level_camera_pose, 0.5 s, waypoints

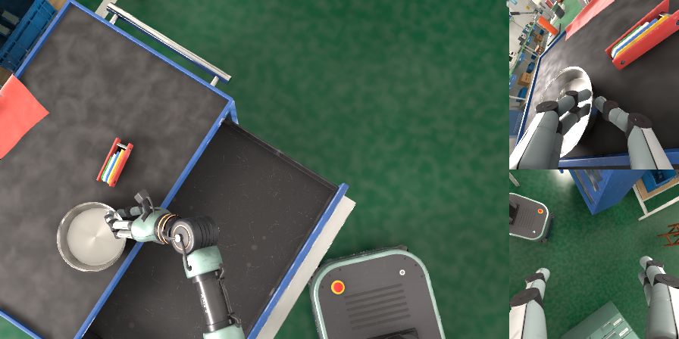R 535 955 378, -36 93 4, -50 -23 84, 126, tips 0 -75 146, 12 74 147, -12 74 147. L -302 1126 33, -79 59 17, 58 61 55, 3, tips 0 10 146, 12 -12 147, -12 -9 147. Camera 2117, -1 99 12, 100 1 0
R634739345464593504450477584126t500500500i500500500m500500500 L424781258421559517558561555003t500500500i500500500m500500500

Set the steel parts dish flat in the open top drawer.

R634739345464593505450477584126 L424773258421559517558561555000t500473483i500523488m500522488
